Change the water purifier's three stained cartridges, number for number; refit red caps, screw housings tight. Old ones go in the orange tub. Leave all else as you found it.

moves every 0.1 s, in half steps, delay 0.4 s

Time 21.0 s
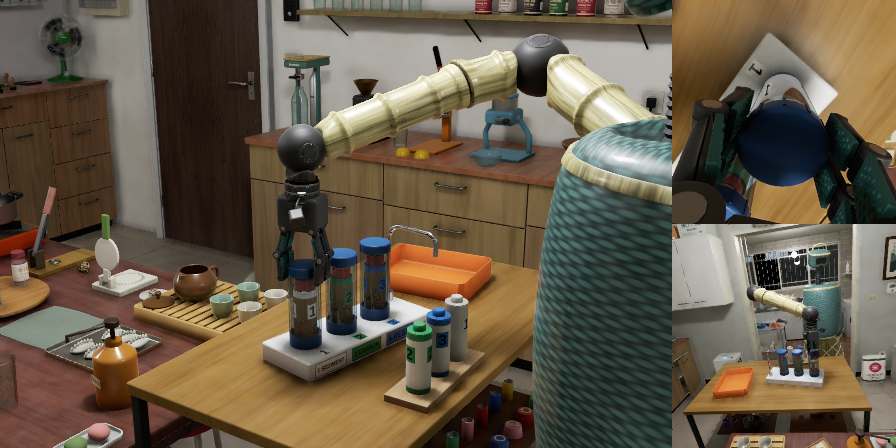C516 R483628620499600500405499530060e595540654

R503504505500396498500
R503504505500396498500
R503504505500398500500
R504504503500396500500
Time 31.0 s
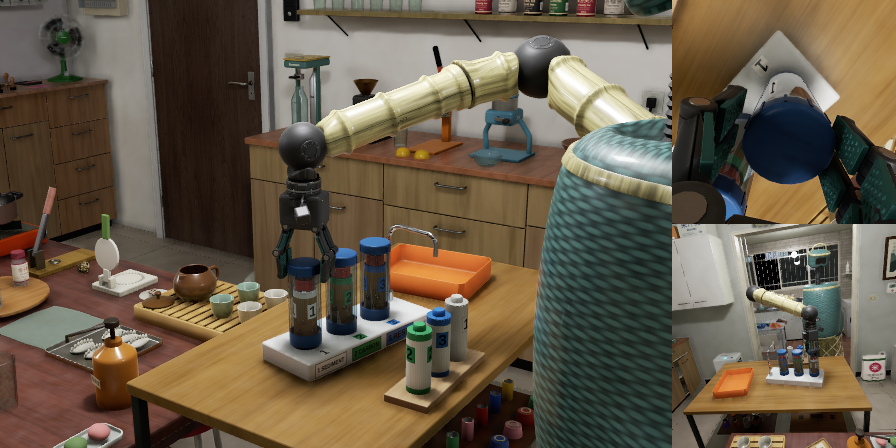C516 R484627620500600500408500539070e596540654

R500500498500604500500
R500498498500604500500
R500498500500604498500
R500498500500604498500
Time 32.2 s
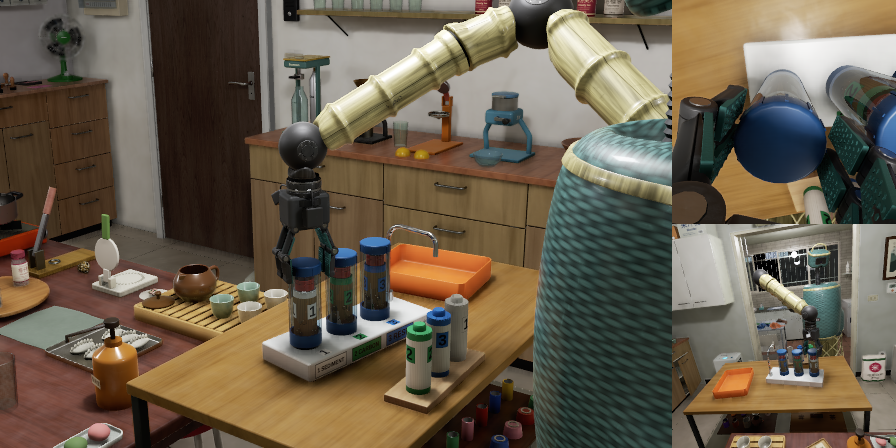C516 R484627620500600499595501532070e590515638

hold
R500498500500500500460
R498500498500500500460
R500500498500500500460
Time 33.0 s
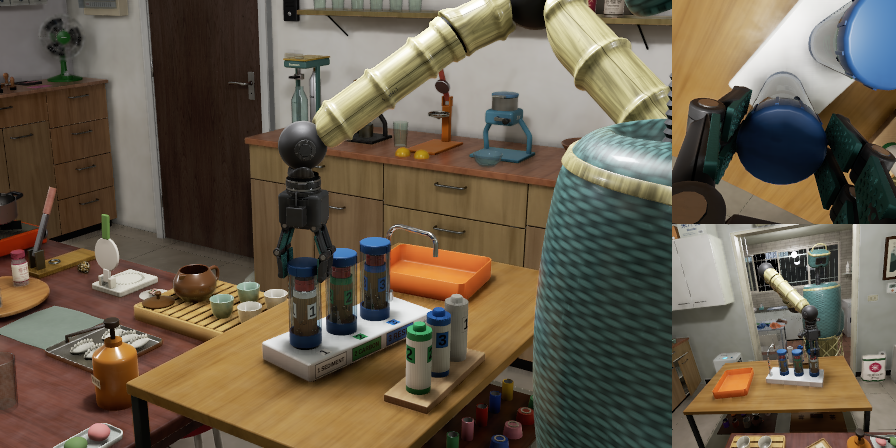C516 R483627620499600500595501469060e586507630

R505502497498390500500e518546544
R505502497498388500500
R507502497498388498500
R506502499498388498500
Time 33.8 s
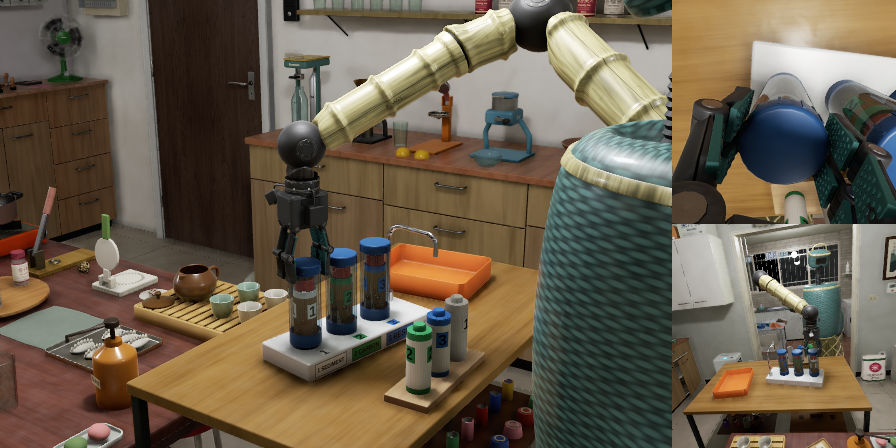C516 R483627620499600501576500565060e591519641

R508502502500392498500
R508502502500394498500
R508502502500394498500
R507502503500394500500
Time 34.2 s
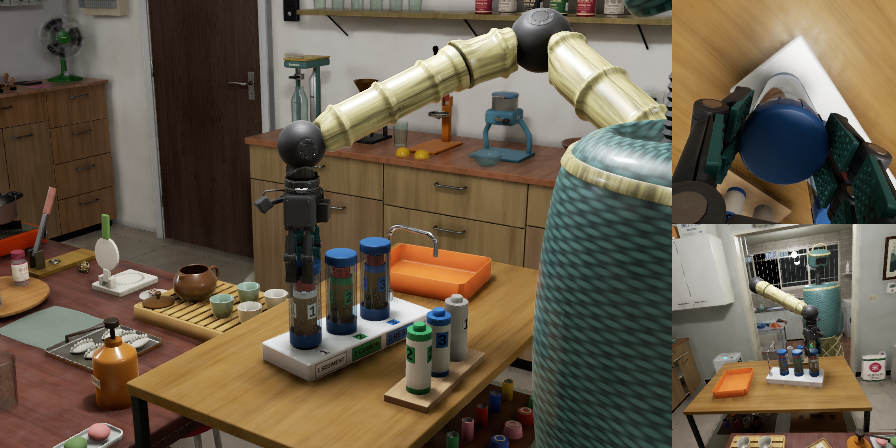C516 R483627620499600500505500600060e594529648

R507502503500394500500
R506502503500396500500
R506500503500394500500
R506500503500394500500
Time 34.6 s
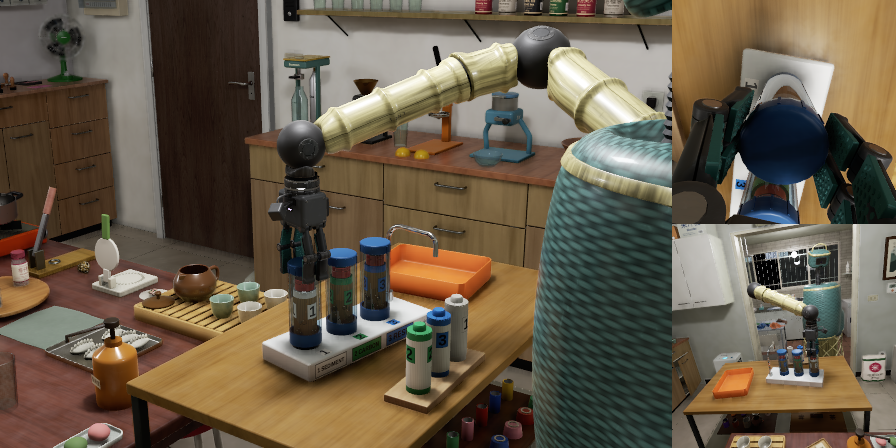C516 R483627620499600500432500573060e595537653

R506500503500392500500
R506500503500392500500
R504498503500392500500
R504498503500394500500
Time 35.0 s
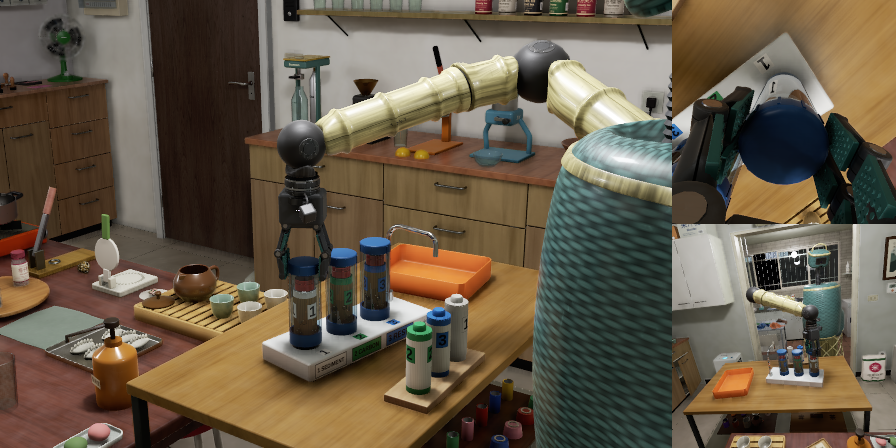C516 R483626620500600500400500503060e596544656

R504498503500394500500
R504498503500398500500
R502498500500416500500
R502498500500454500500
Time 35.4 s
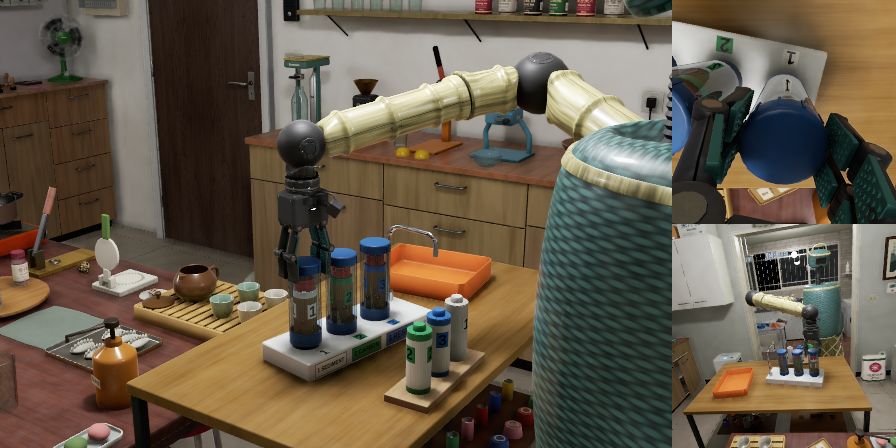C516 R483626620500600500428500430060e596549658

R502498500498484500500
hold
hold
R500500500500500500500
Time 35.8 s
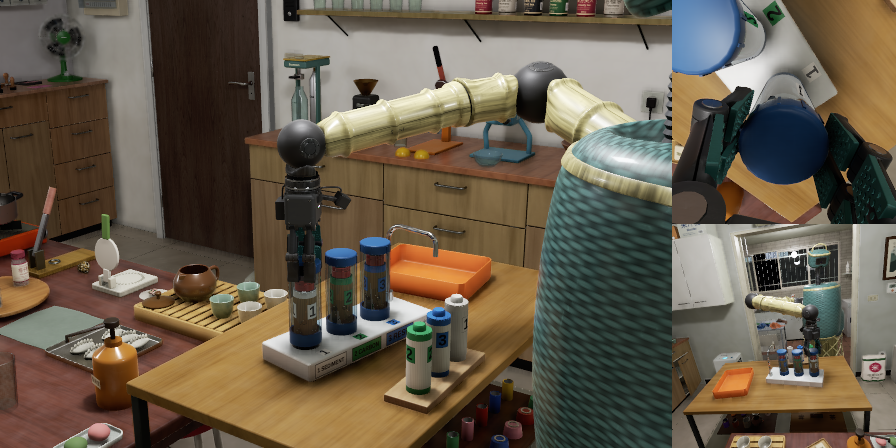C516 R484626620500600500493500400060e597553659

hold
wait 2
R500500500500500500510
hold
hold
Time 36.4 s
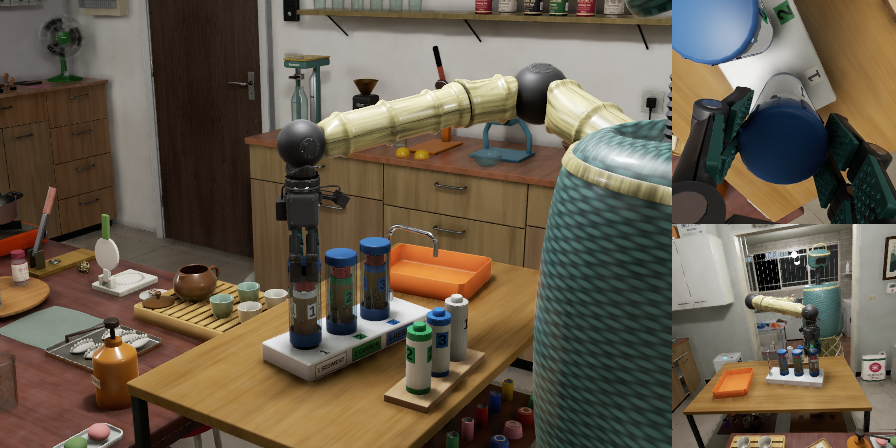C516 R484626620500600500500500400060e597554659

hold
R500498498500510500500
R502498498500546500500
R502498500500582500500
R500498500500598500500
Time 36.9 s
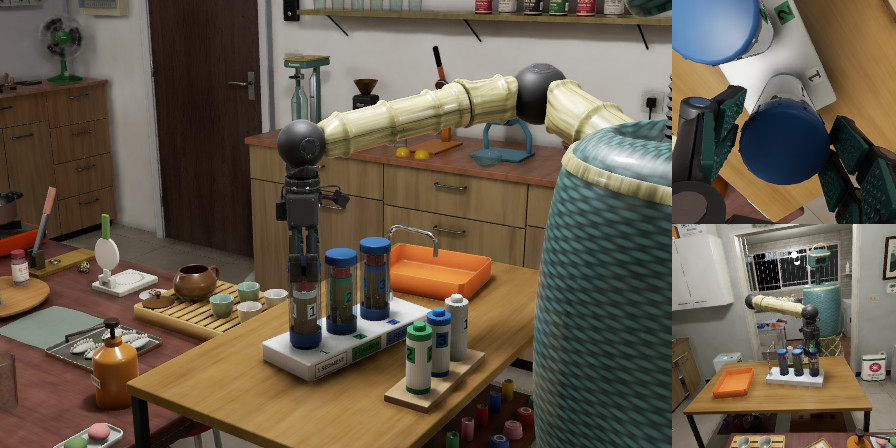C516 R484626620500600500500500400070e597554659

R500500498500602500500
R500500498500606500500
R500498500500606500500
R500500500500604500500
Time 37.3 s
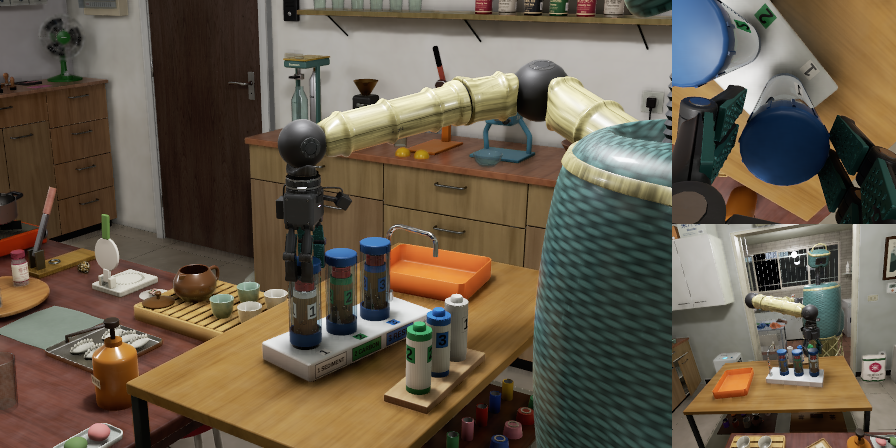C516 R484626620500600500467500406070e597552658

R500500500500604500500
R500500500500604500500
R498498498500606500500
R500500498500604500500e496476489
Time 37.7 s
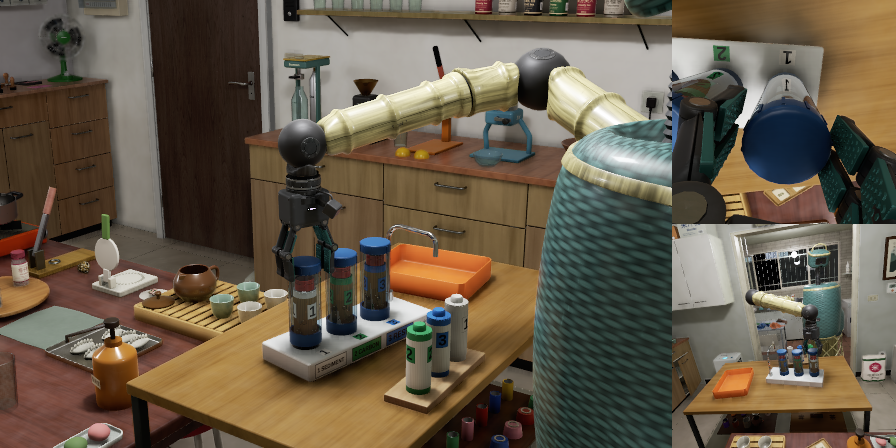C516 R484626620500600500410500457070e596546657

R500500500500604500500
R500500500500604500500
R500500500500604500500
R500498500500604498500
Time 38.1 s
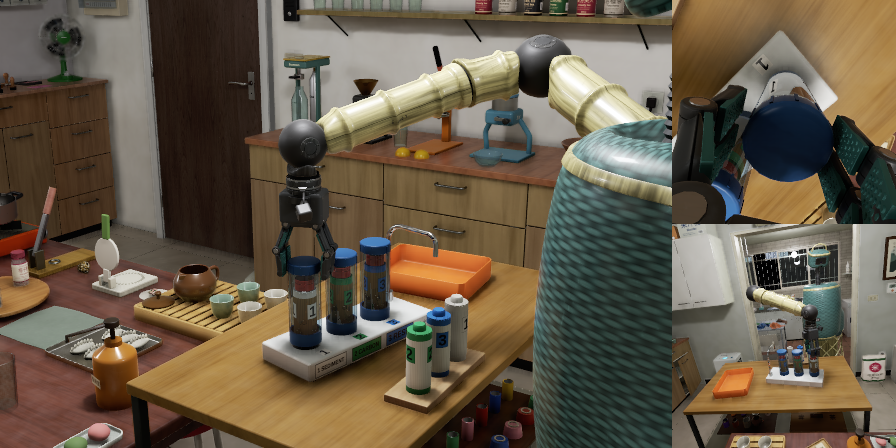C516 R484626620500600500406500535070e596539654

R500500498500604498500
R498500500500606500500
R500500500500604500500
R500498498500606500500
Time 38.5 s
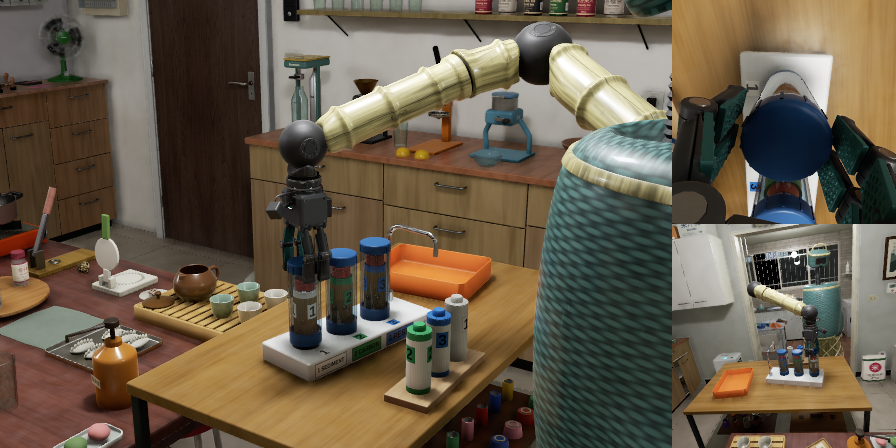C516 R484626620499600500460500591070e595533651

R500498498502608500500
R500498500502608500500
R498500500500608500500
R500500500500610500500
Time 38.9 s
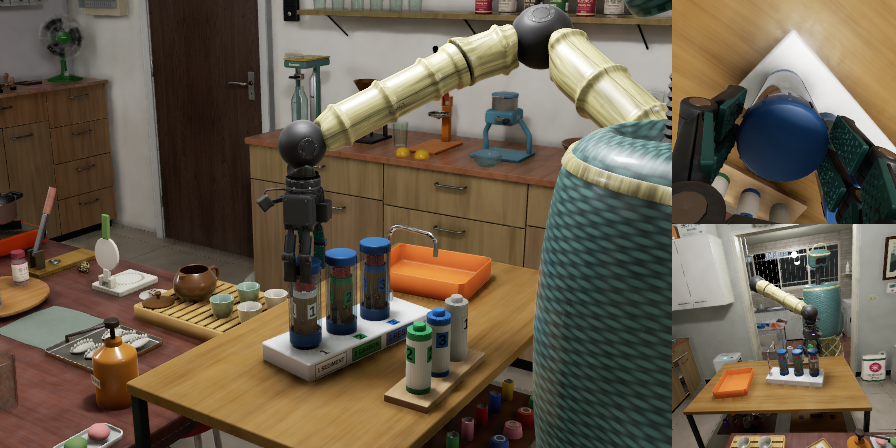C516 R484627620500600499537501593070e593525646

R500500500500610498500
R500498498500598500500e479456451
R498498498500558500500
R500498500500520500500
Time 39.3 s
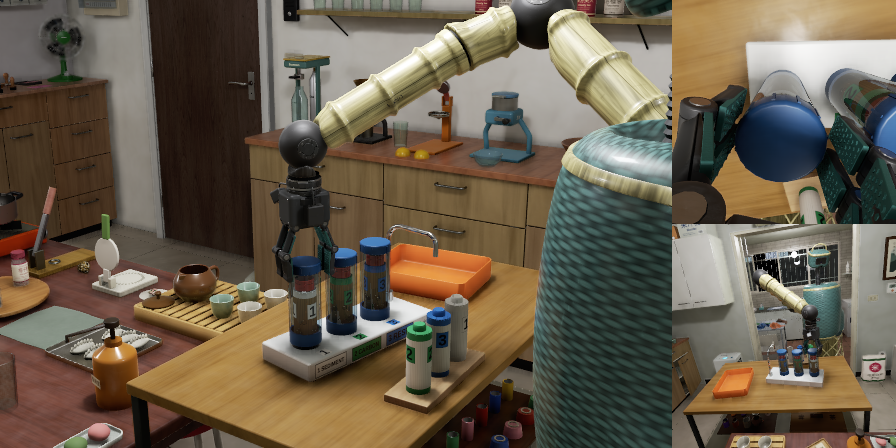C516 R484627620499600500593501536070e590515638

hold
R502502502500498500460
R500500498500498500460
R500500498500500500460
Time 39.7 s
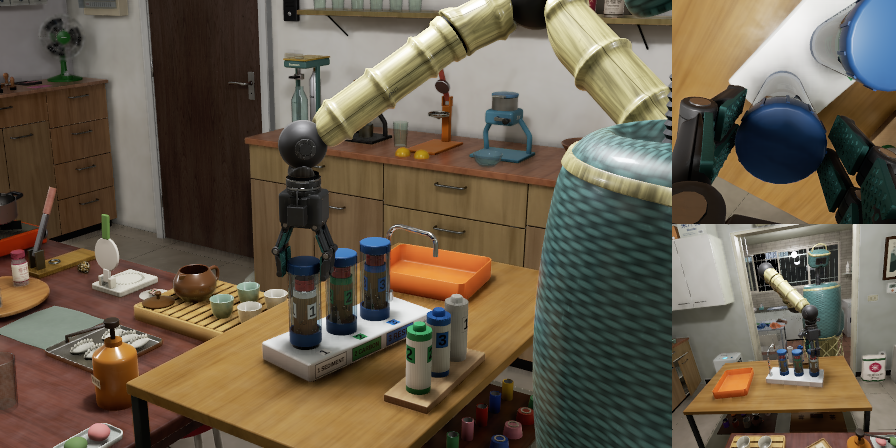C516 R484627620500600500595500470070e586507629

R503500496500500498490
R503500496500488498490
R503500496500448500490
R503500496498410500500
